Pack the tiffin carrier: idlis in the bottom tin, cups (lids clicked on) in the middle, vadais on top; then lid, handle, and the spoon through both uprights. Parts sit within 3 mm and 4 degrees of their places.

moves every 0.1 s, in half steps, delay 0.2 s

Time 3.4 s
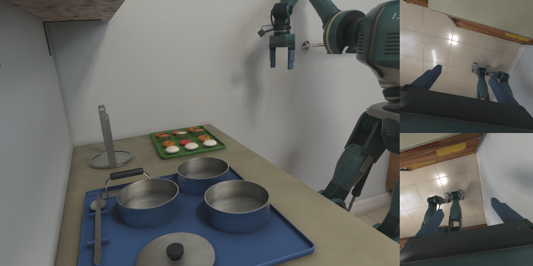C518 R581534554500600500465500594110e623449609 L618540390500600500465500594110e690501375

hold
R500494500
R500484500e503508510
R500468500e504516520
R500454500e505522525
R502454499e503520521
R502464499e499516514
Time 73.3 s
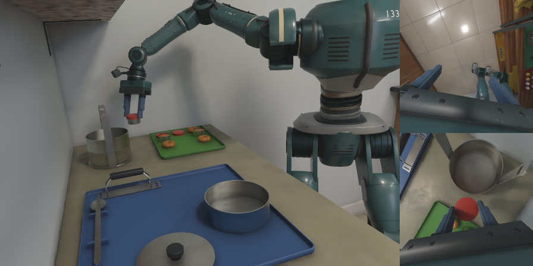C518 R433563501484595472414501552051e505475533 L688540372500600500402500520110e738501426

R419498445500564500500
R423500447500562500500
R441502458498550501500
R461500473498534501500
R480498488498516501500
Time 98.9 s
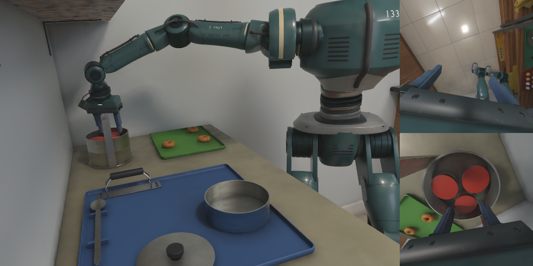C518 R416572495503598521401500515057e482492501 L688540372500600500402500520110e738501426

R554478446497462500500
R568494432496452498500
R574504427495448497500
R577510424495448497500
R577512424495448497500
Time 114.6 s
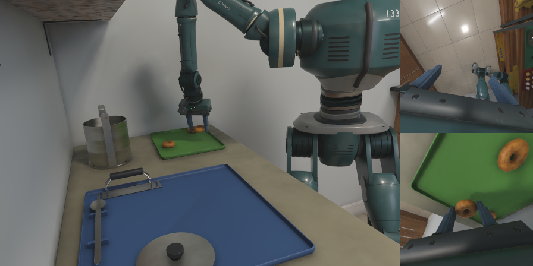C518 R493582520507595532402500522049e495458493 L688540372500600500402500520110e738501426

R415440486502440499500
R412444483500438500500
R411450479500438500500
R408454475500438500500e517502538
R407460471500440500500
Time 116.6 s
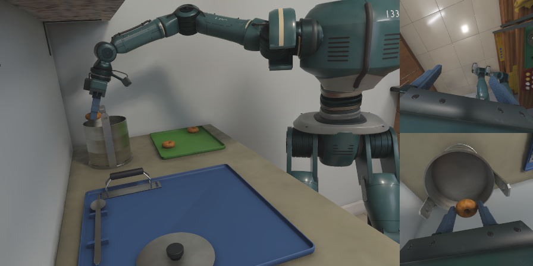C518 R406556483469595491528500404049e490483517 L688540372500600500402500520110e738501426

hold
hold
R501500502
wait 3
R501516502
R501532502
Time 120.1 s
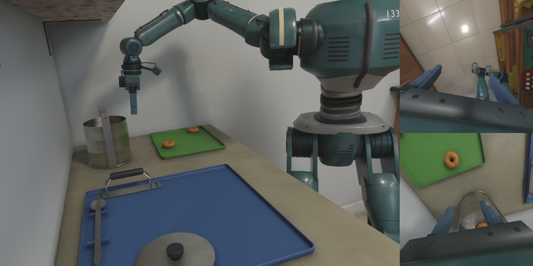C518 R441558499494600499520500402062e504470528 L688540372500600500402500520110e738501426

R573584533505508478500
R568586531505508478500
R553574526504506480500
R534558516503504485500
R518534509501502492500e485512489
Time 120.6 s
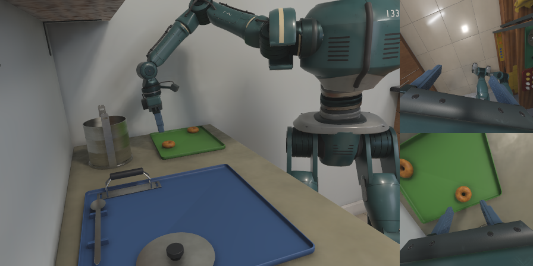C518 R461579508515599502514500401062e504474531 L688540372500600500402500520110e738501426

R505514503e492502491
Re497500497
hold
R500500500
hold
hold
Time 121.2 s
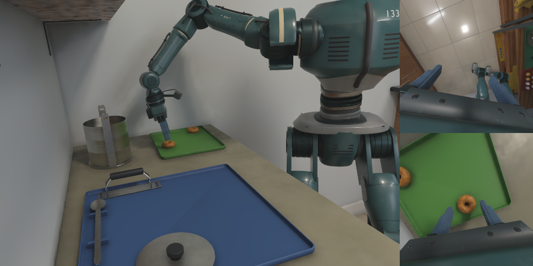C518 R464586509520598502512500401062e500478530 L688540372500600500402500520110e738501426

R500518500
R501536502
R501546502
R501542502
R500526500
hold
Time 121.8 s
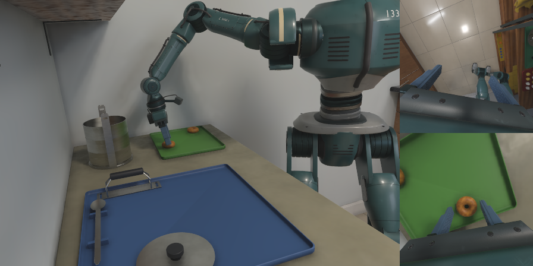C518 R464592509521598502512500401062e498481529 L688540372500600500402500520110e738501426

hold
hold
R500500500500500500487
hold
hold
hold
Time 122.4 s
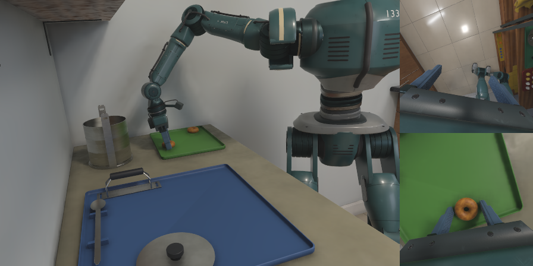C518 R464595509520598502512500401056e497483528 L688540372500600500402500520110e738501426

R500490500
R500474500
R500446500500508500500
R499418496500520500500
R491400492500530500500
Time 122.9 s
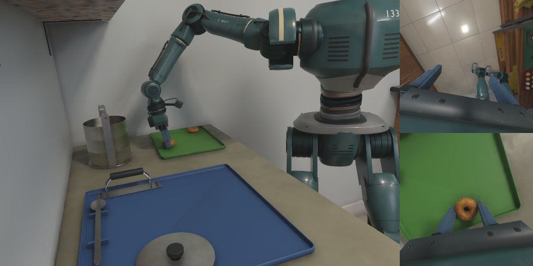C518 R464593509520598502512500401050e498482529 L688540372500600500402500520110e738501426

R483394486500536500500e531452505
R469400476499538498500e518460493
R455410465499540498500
R437430454499540498500
R421454444500538500500
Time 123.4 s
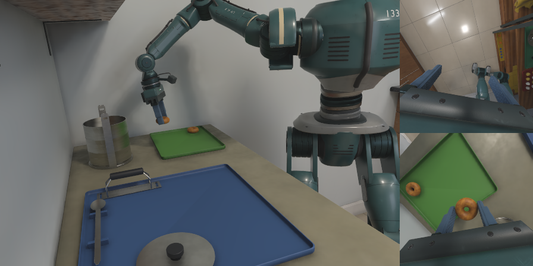C518 R460568507520598497486500401050e506470531 L688540372500600500402500520110e738501426

R413476438500538500500
R409492436500538500500
R409500436500538500500
R410502437500536500500
R423502447498532501500
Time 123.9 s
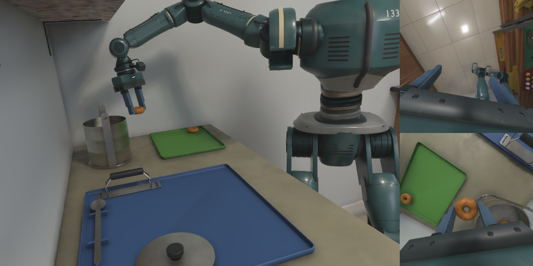C518 R440556493518598491452501412050e496474520 L688540372500600500402500520110e738501426

R444502461498524501500
R466500479500514503500
R485500492
hold
R500500500500500500500
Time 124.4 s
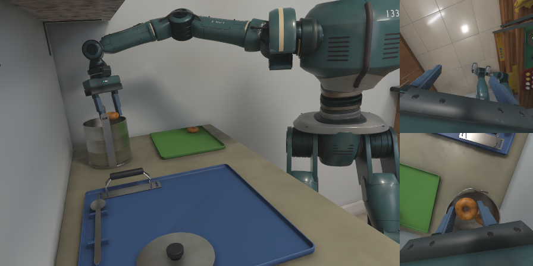C518 R422557481516598486432500427050e485487507 L688540372500600500402500520110e738501426

hold
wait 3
R501516502
R501534502
R501550502
R500554503
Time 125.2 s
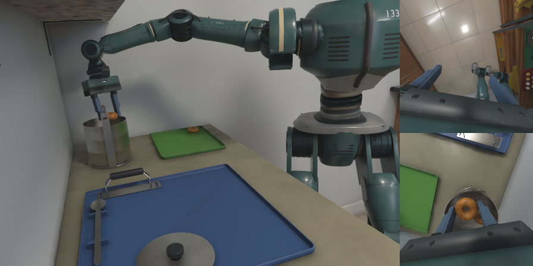C518 R422558481515598486432500427050e485488507 L688540372500600500402500520110e738501426

R500546500
R500532500
R500518500
hold
hold
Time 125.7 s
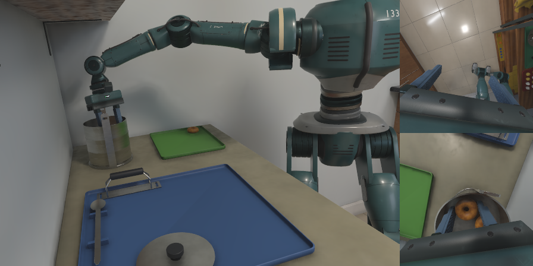C518 R422570481515598486432500427050e483493506 L688540372500600500402500520110e738501426

R500500500
hold
hold
hold
R502500499
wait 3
R500500500500500500508
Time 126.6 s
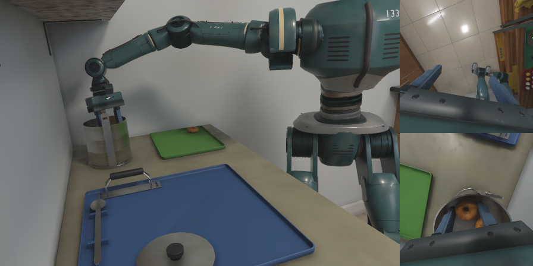C518 R422570481515598486432500427050e483493506 L688540372500600500402500520110e738501426

hold
hold
hold
R500492500
R500476500e502484499
R500454500
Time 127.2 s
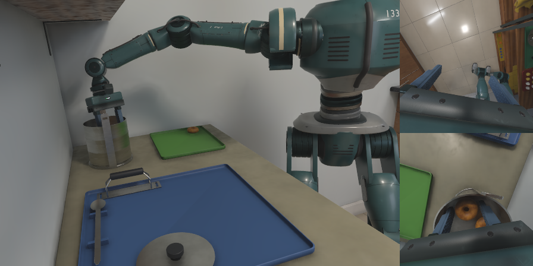C518 R422570481515598486432500427058e483493506 L688540372500600500402500520110e738501426

R500436500500502500500
R509432511501512502504
R527446532505526503500
R545466556508538506500
R559482573508548506500
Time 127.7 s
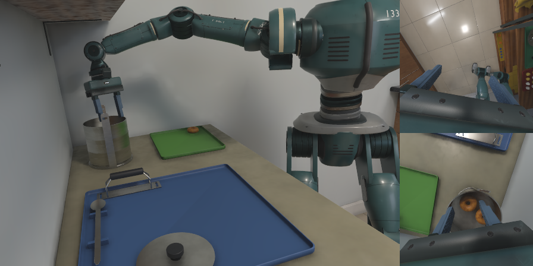C518 R424557482513598486428500431058e486486508 L688540372500600500402500520110e738501426

R567494579508552506500
R570504582510552505500
R569514581511550504500
R569522581513550502500
R567530579514552501500
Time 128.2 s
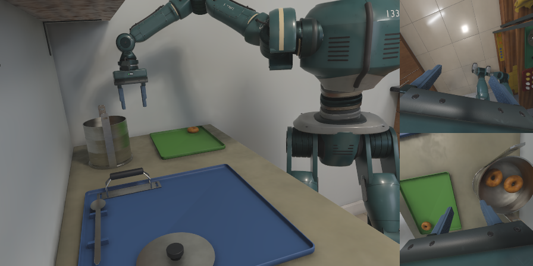C518 R440554502502600491405500469062e502466523 L688540372500600500402500520110e738501426

R567534579513552500500
R566538578512550498500
R566542578512550498500
R565544576513550497500
R566544575513550497500e493494485
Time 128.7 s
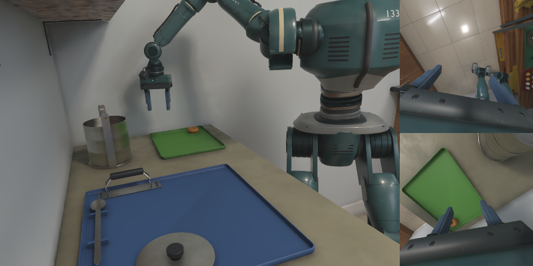C518 R459563522500600502401500516062e512457526 L688540372500600500402500520110e738501426

R568546574513550494500e486502486
R568546574512552492500e484512493
R565548573510550494500e480522501
R561550569510548494500
R550548552508542494500
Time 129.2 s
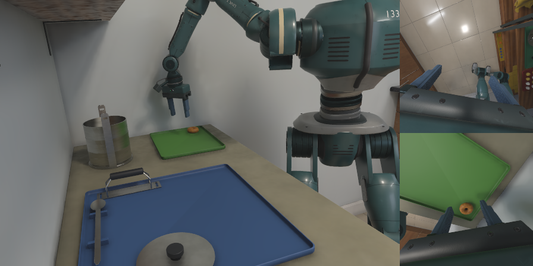C518 R477575542509599511419500559062e511457524 L688540372500600500402500520110e738501426

R533542532506530495500e486534517
R517528517505518496500e495522515
Re498510507
hold
hold
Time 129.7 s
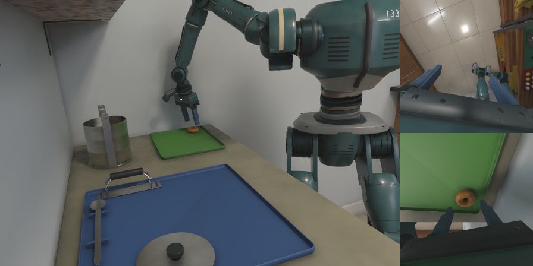C518 R486586552516598513440500580062e507465528 L688540372500600500402500520110e738501426

hold
hold
R500510500
R500522500
R499534498
R499540498e489534515
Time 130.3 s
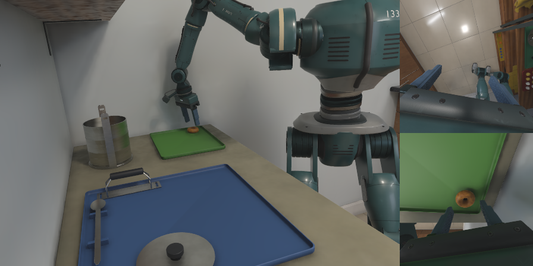C518 R486587551517598513439500579062e507465528 L688540372500600500402500520110e738501426

R499538498e492530515
R500526500e492522506
R500514500e494510500
Re497504500
hold
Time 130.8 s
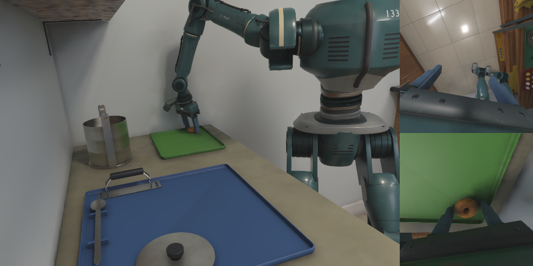C518 R486596551517598513439500579062e504472530 L688540372500600500402500520110e738501426

hold
R500500500500500500487
hold
hold
hold
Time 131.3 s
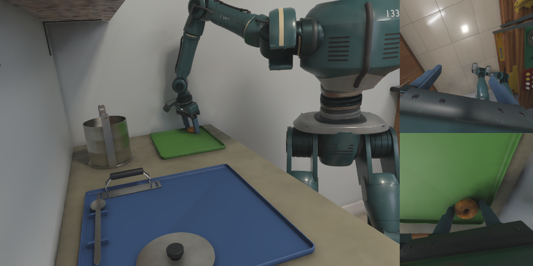C518 R486596551517598513439500579054e503473530 L688540372500600500402500520110e738501426

R500500500500500500497
hold
R500496500
R500484500
R499466498
R489444491500494500500
R478428480500486500500e524448482
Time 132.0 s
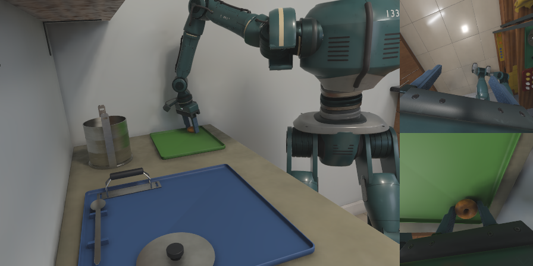C518 R486594551517598513439500579049e504472530 L688540372500600500402500520110e738501426

R462422467499480498500e522448476
R448424457499478498500e516456476
R440428451500478500500e511464475
R438432448498478501500e508472475
R434440443497476500500
